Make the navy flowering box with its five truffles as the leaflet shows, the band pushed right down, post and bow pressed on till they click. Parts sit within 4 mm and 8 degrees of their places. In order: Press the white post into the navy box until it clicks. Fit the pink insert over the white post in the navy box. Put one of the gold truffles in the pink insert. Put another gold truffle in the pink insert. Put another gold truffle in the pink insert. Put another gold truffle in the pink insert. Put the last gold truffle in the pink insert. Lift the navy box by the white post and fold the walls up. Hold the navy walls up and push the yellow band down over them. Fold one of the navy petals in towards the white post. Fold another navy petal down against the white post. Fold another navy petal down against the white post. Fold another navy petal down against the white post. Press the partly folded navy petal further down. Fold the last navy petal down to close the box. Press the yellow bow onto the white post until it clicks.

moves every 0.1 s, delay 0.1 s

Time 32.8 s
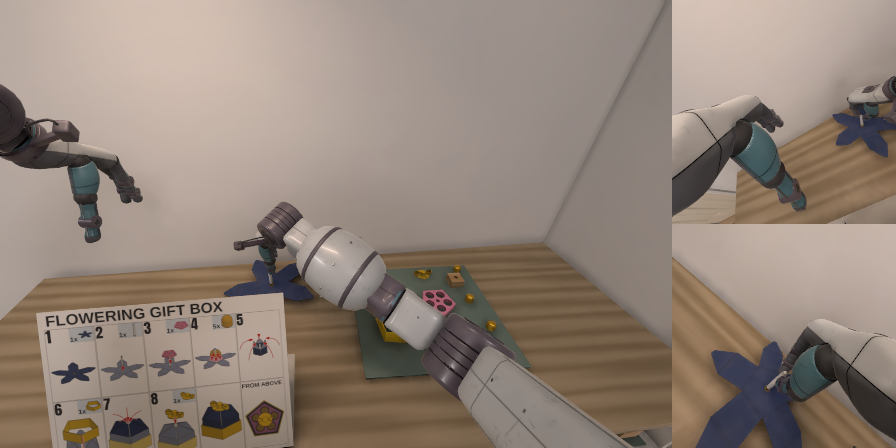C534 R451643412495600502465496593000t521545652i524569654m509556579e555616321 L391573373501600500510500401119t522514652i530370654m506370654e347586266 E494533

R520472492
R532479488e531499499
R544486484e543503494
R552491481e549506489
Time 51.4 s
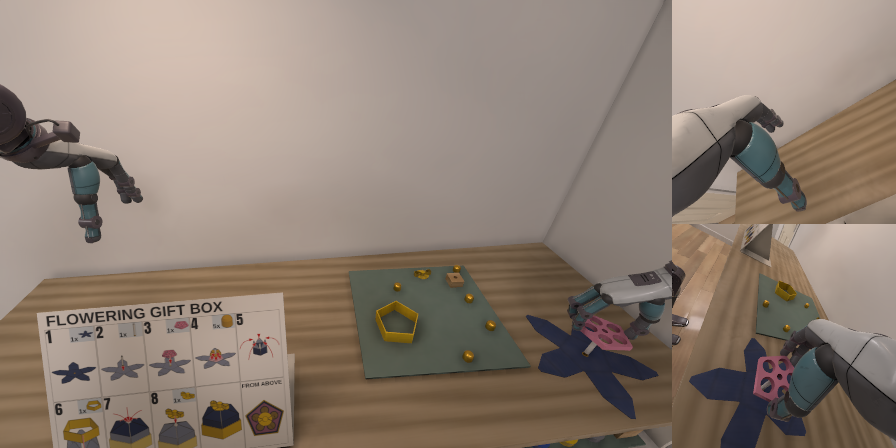C533 R656642355501600499407501536079t521506653i535610655m509601654e670556245 L391573373501600500510500401119t522514652i530370654m506370654e347586266 E494533

hold
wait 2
R499501499
R498502499501500500500
R498503499
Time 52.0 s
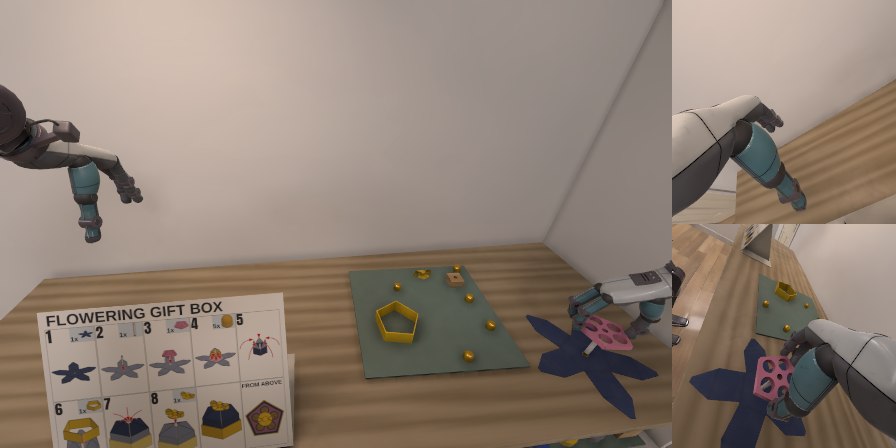C533 R656641355501600499407501536079t521506653i535610655m509601654e670556245 L391573373501600500510500401119t522514652i530370654m506370654e347586266 E494533

R499504499501500500500
R499505499501500500500
R500505500t502517500i498493500
R500504500
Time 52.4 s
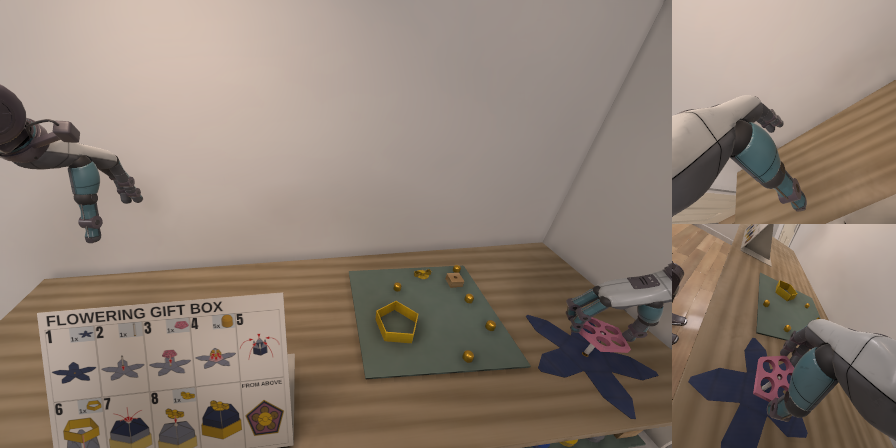C533 R655643355501600501407501536079t521506653i535610655m509601654e670555244 L391573373501600500510500401119t522514652i530370654m506370654e347586266 E494533

R500502500
hold
hold
R500505500
R500512500
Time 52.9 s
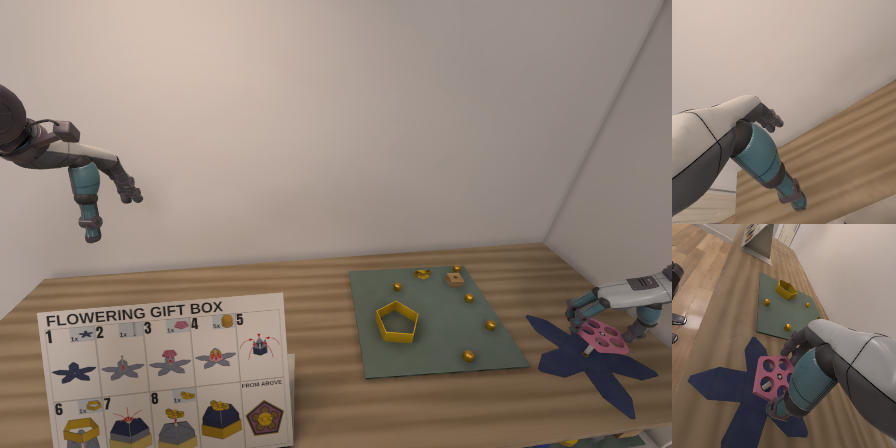C533 R655644355501600501407501536079t522507653i534611655m509601654e670555244 L391573373501600500510500401119t522514652i530370654m506370654e347586266 E494533

R500524500
R500532500
R499535500
R500530500
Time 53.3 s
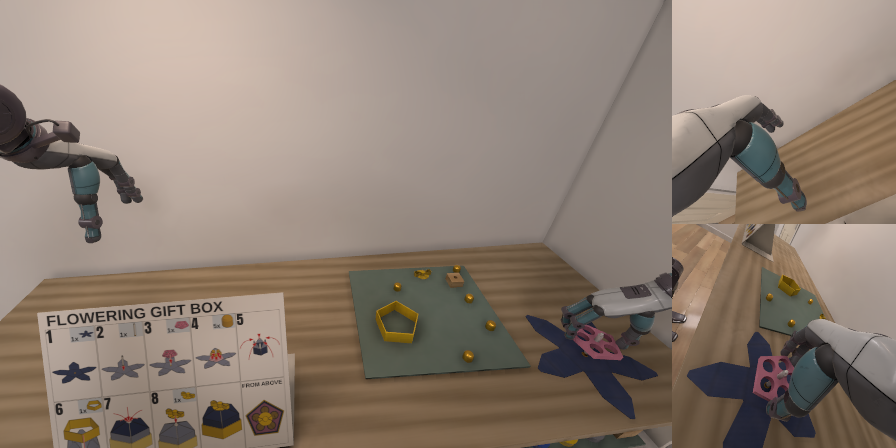C533 R655652355501600501407501536079t522507653i534611655m509601654e669561246 L391573373501600500510500401119t522514652i530370654m506370654e347586266 E494533

R500520500t499516500i499492500
R500512500t500512500i499494500m500495499
Rt500504500i500498500m500498500
Rt501500500i500501500m500501500
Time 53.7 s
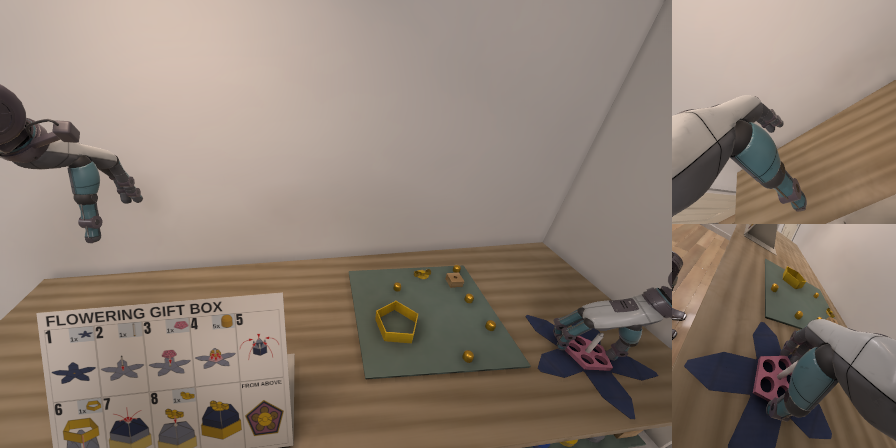C533 R655661355501600501407501536079t522506653i534611654m509601654e668567247 L391573373501600500510500401119t522514652i530370654m506370654e347586266 E494533

R500500500t500499500
Ri500501500m500501500
Rt500499500i500501500m500501500
Rt500497500i500503500m500503500
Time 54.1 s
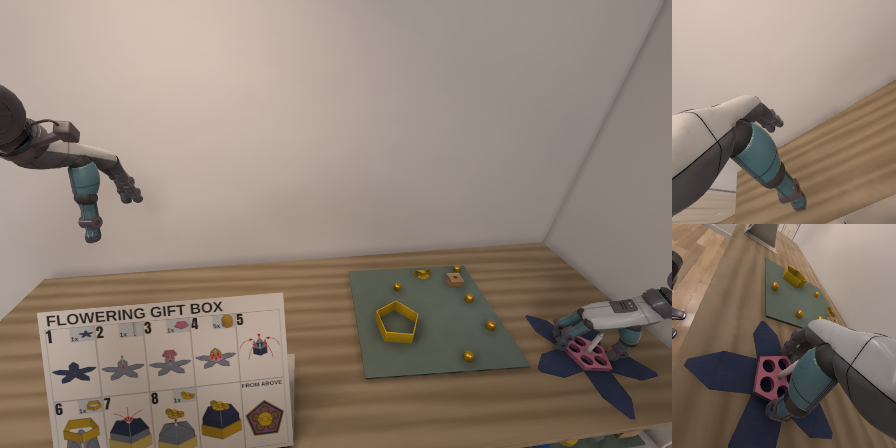C533 R655662355501600501407501536083t522504653i534613654m508603654e668567247 L391573373501600500510500401119t522514652i530370654m506370654e347586266 E494533

Rt500495500i499506500m500509500
Rt500496500m501513500
Rt499499500i500502500
Rt499501500i500498500m501507500
Ri500497500m500504500
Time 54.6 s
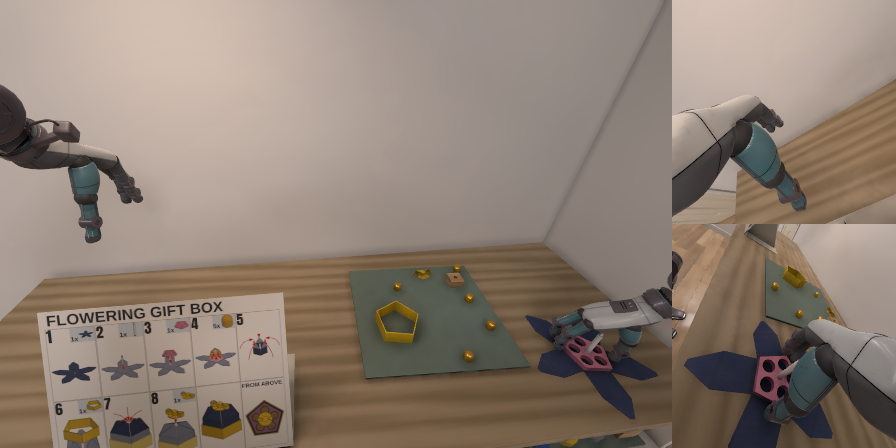C533 R655662355501600501407501536096t522500653i533618654m509614654e668567247 L391573373501600500510500401119t522514652i530370654m506370654e347586266 E494533

Rt500501500i500497500m500502500
hold
Rm500499500
hold
R500497500m500498500
R500491500
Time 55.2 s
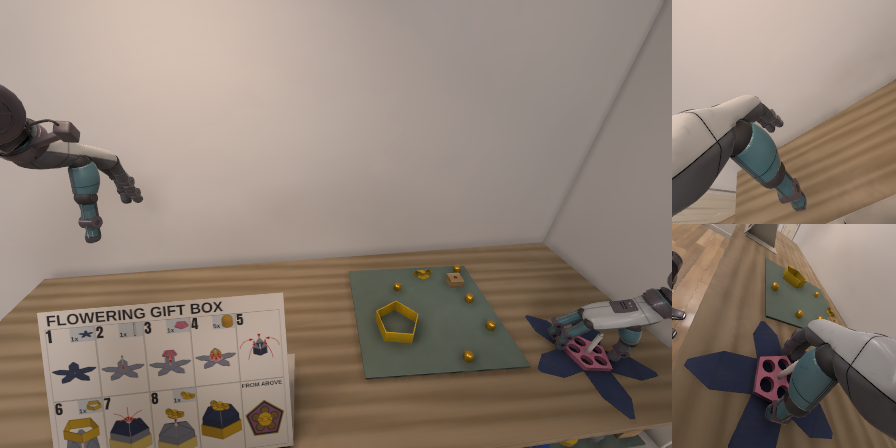C533 R655662355501600501407501536094t521501653i534614654m509617654e668567247 L391573373501600500510500401119t522514652i530370654m506370654e347586266 E494533

R500479500m500498500
R500466500500500501500
R500456500
R500454500499500501500
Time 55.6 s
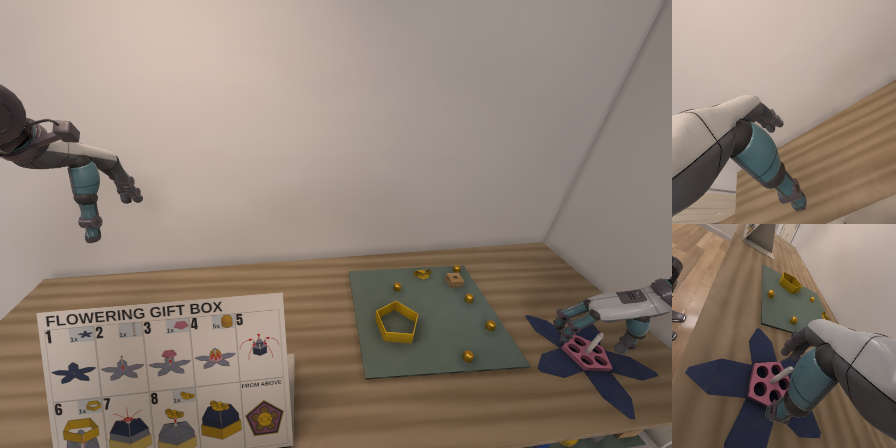C533 R655652355501600501407500536093t521501653i534614654m509615654e669562246 L391573373501600500510500401119t522514652i530370654m506370654e347586266 E494533

R500460500
R500472501499500501500
R501485500
R500495500
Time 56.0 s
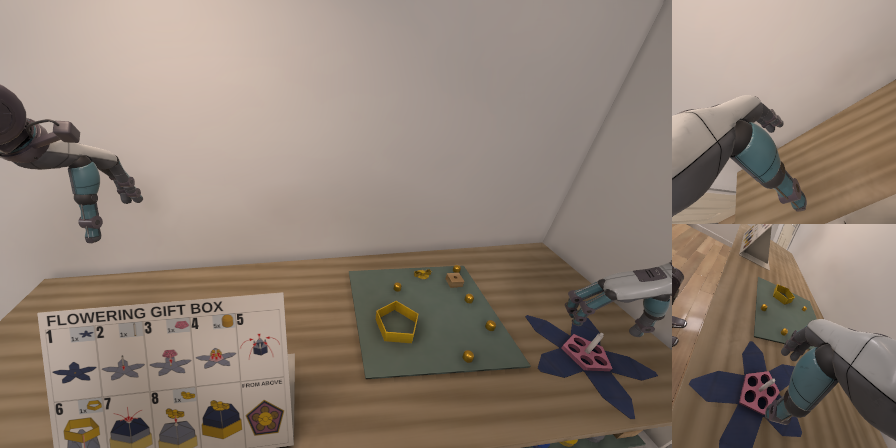C533 R655637355500600500407500536093t521501653i534614654m509615654e670553244 L391573373501600500510500401119t522514652i530370654m506370654e347586266 E494533

hold
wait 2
E498501
E482511
E458526
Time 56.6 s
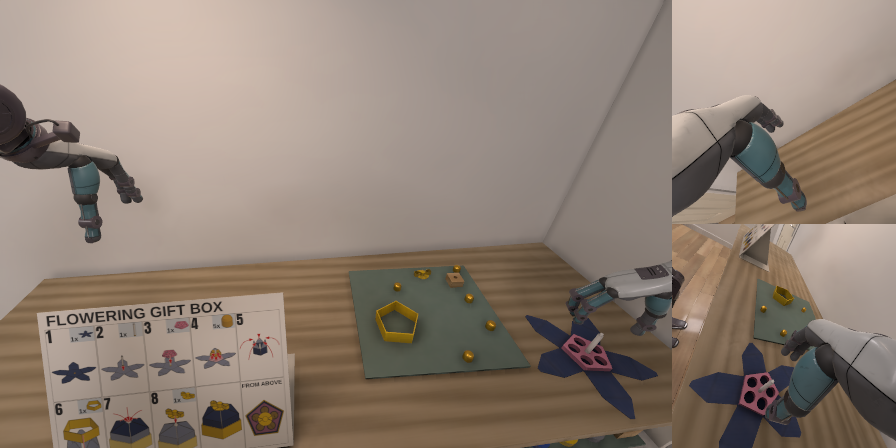C533 R655637355500600500407500536093t521501653i534614654m509615654e670552244 L391573373501600500510500401119t522514652i530370654m506370654e347586266 E494533

E435539
E430542
E447532
hold
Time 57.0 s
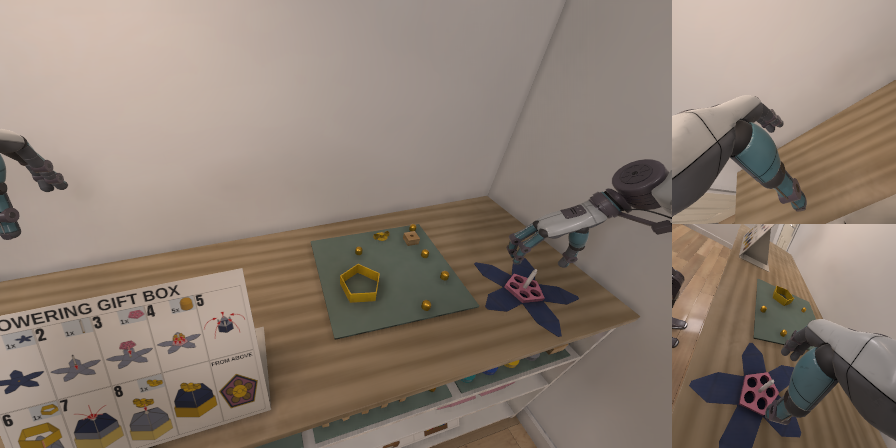C540 R627634385500600500401500517093t521501653i534614654m509615654e664550279 L365570349501600500530500405119t522514652i530370654m506370654e343584235 E482540

hold
hold
hold
hold
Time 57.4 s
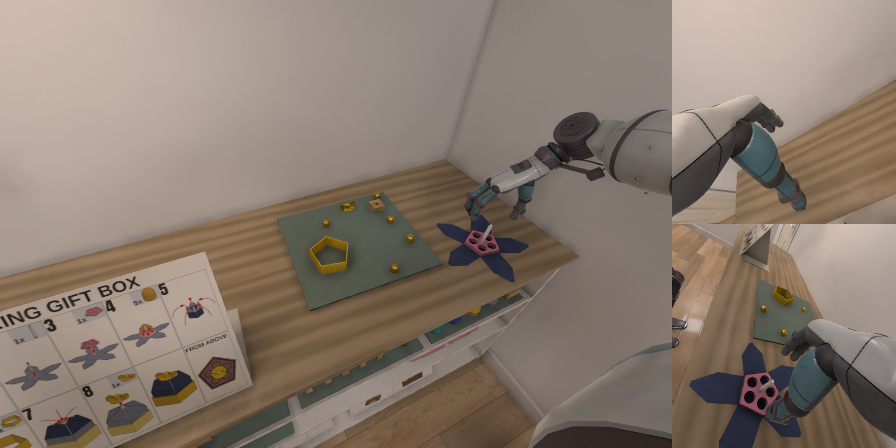C544 R610633398500600500400500506093t521501653i534614654m509615654e658549297 L353569335501600501540500408119t522514652i530370654m506370654e343583220 E476544

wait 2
Rt500499500i499502500m499494499
Rt500495501i495507501m498473491
Rt500489500i492508501m498448467
Rt500487499i492512499m500449447
Rt500491498i492508497m501469455
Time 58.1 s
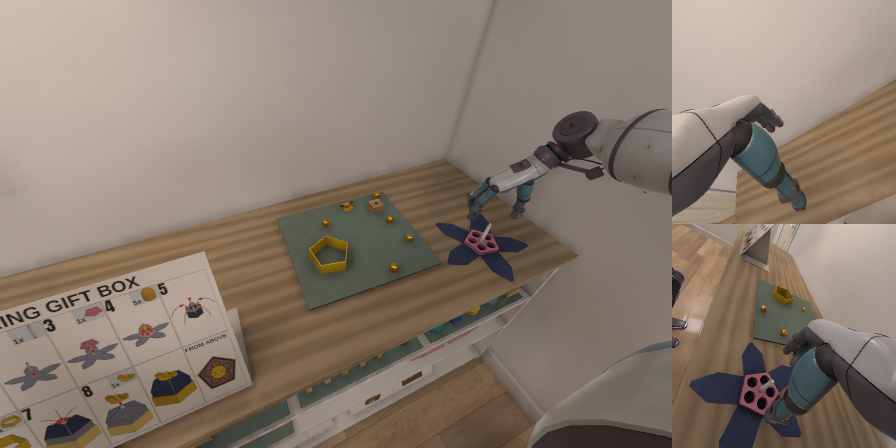C544 R610633398500600500400500506088t521496654i529622655m507585643e658549297 L353569335501600501540500408119t522514652i530370654m506370654e343583220 E476544

Ri495505498
Rm501497491
Rm500500493
Rm500500495
